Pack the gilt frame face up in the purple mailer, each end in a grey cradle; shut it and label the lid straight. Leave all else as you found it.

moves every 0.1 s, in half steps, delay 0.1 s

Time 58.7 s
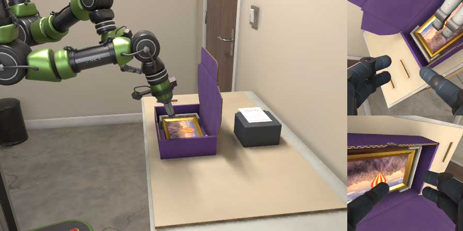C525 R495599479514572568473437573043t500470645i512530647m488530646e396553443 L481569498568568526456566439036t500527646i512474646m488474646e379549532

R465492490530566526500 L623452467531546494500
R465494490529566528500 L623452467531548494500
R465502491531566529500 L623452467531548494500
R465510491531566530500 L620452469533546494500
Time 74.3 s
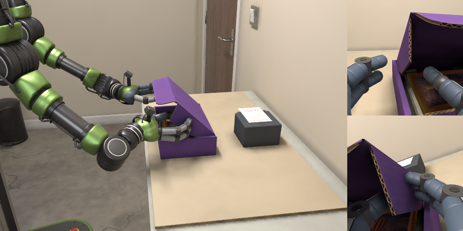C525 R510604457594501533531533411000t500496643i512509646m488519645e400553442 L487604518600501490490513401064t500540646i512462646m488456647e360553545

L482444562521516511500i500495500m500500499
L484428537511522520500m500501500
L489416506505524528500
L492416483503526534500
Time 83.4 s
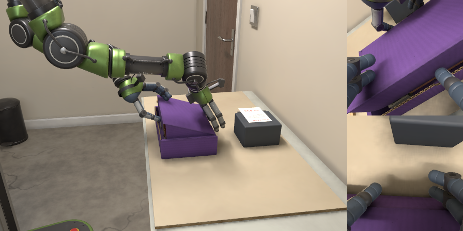C525 R535618486542591505526494404060t500461646i512538647m488538647e434545450 L491607492583556499466549419077t500548646i512454646m488453647e371551539

L479516498500530500500
L482522497500524500500t500499500m500503500
Rt500500499 L486528498t500501499m500506500
L492532499t500502499m500508500
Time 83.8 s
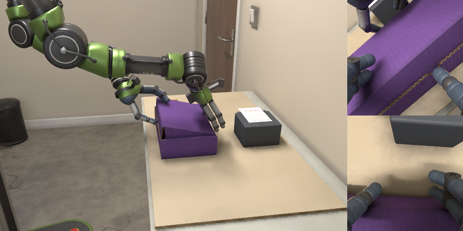C525 R535618486542591505526494404060t500461646i512538647m488538647e433545450 L488610491582555486455549426077t500545646i512454646m488448646e370551540

L496534498m500509500
L499530497497502501500t500501500m500510500
L498528499m500510500
R500496500 L498520499m500510500
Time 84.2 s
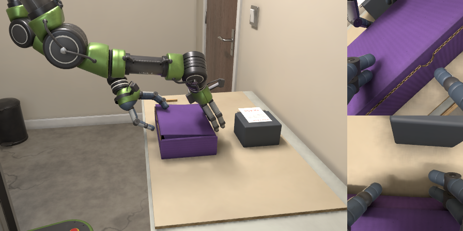C525 R535618486542591505526494404060t500461645i512538647m488538647e433545450 L487616491582555485453549426078t500547645i512454646m488451646e372551540

R504492502
R510482502 L496500498m500510501
R516468503 L494488499
R516462503 L492472499m500509501
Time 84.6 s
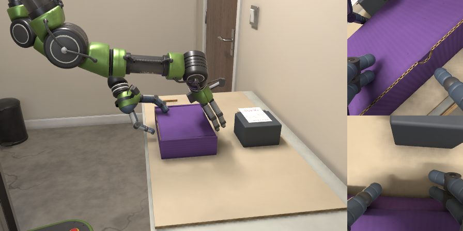C525 R536616486542591505526494404060t500461645i512538647m488538647e435544451 L487618491582555485453549426076t500547645i512454646m488454646e372551539

R510462502 L491460501
R504474502 L494460499500500500500m500497500
L494472499m500494500
Lm500493499
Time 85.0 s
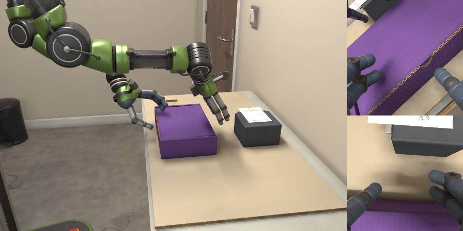C525 R538611486542591505526494404060t500461645i512538647m488538647e435544451 L486612491582556484453549426073t500547645i512454646m488460647e369552540

hold
Lm500498500
hold
hold
R497486501t500508500i500492500m500492500 L494484504t500491500i500509500m500509500
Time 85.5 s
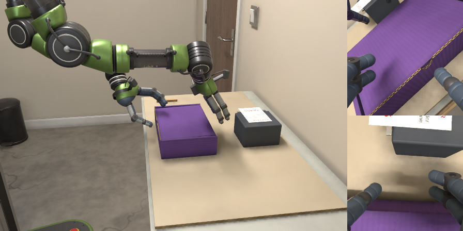C525 R538611486542591505526494404060t500461645i512538647m488538647e435544451 L486611491582556484453549426076t500547645i512454646m488454647e369552540

R497474501t500512500i500488500m500488500 L488472508t500488500i500512500m500512500
R497464501t500512500i500488500m500488500 L478462521t500488500i500512500m500512500
R497464501t500512500i500488500m500488500 L472462536t500488500i500512500m500512500
R497474501t500503499i500497499m500498499 L468472556t500488500i500512500m500512500
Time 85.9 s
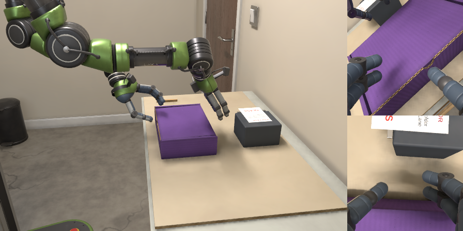C525 R538607486542591506526494404038t500472645i512527647m488527647e435544451 L484607493582556485453549426053t500535645i512465647m488465647e365552542

R497486501498500499500t500508498i500493499m500493499 L468486571t500488500i500512500m500512500
Rt500501500i500499500m500499500 L466498579
Rt500507499i500494499m500494499 L467500582t500495499i500504499m500504499
Rt500500501i500499500m500498500 L468500580t500497500i500503500m500503500
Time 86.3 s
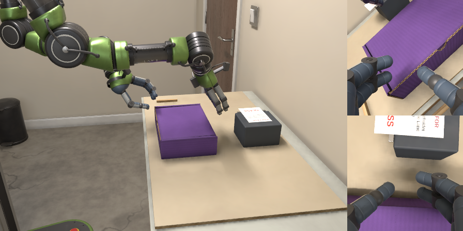C525 R538605486542591505526493404026t500478644i512521646m488522646e435544451 L479604505581556484453548426028t500523645i512478647m488478647e357553545

Rt500503499i500497499m500497499 L470500574t500496499i500503499m500503499
Rt500508497i500493498m500493498 L475500559t500491497i500507498m500508498
Rt500501500i500499500m500500501 L483500540t500499500i500501500m500501500
Rt500504500i500497500m500498500 L489500521t500495498i500504499m500505499
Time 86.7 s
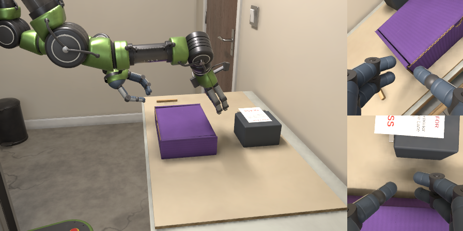C525 R538605486542591505526493404015t500484643i512516645m488516645e435544451 L474604517581556484453548426017t500516644i512482645m488483645e351553546

Rt500494503i500504502m500504502 Lt500503502i500499501m500499501
Rt500495502 Lt500498500i500502500m500502500
Lt500503502i500499501m500498501
Li500499501
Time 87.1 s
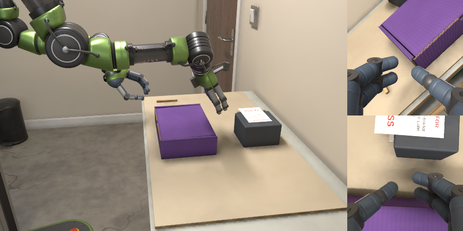C525 R538605486542591505526493404022t500480645i512519646m488519647e435544451 L473605519582556484453548426016t500516644i512483646m488484646e350553546

B501501501
B505507508
Lt500501500 B513518521
R499498506 B522530535
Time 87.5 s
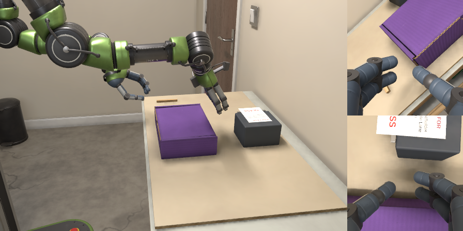C525 R539605490542591506528494404023t500479646i512519647m488520647e437544457 L473604522582556486454549426019t500519646i512482647m488482646e350553550

B529539545
B532545551
B532546552
B530542548
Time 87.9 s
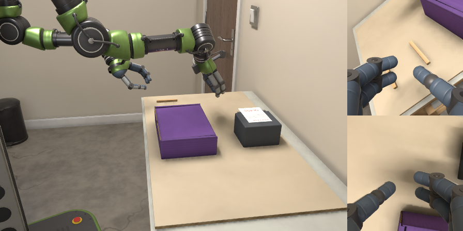C525 R541605538541591511541493409024t500479646i512519647m488520647e445544491 L472605560583556497465548420020t500519646i512482647m488482646e345553570

B524533539
B516522527
L498496486 B506509512
hold
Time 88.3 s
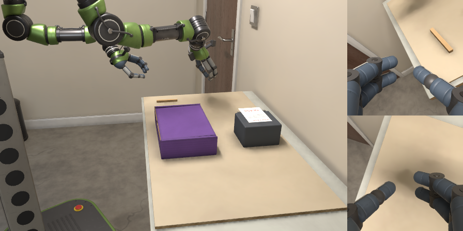C525 R538604574540591515550492414024t500479646i512519647m488520647e446545511 L466605588583556506473548416020t500519646i512482647m488482646e340553581

hold
hold
hold
hold
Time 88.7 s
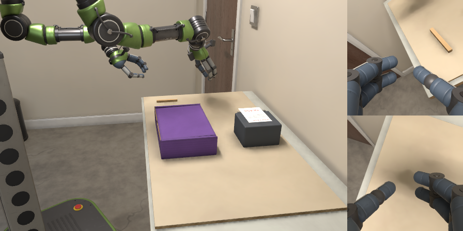C525 R538604570539591516550493414024t500479646i512519647m488520647e447544510 L467604585583556506473549417020t500519646i512482647m488482646e341553581

hold
hold
hold
hold
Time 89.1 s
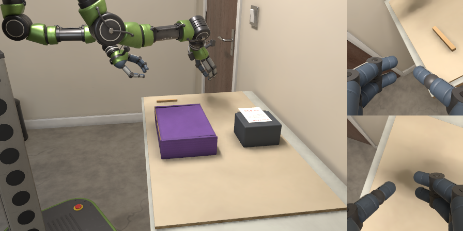C525 R538605572539591515550493414024t500479646i512519647m488520647e447544511 L467605587583556506473548417020t500519646i512482647m488482646e341553581

hold
hold
hold
R502500491494502498500
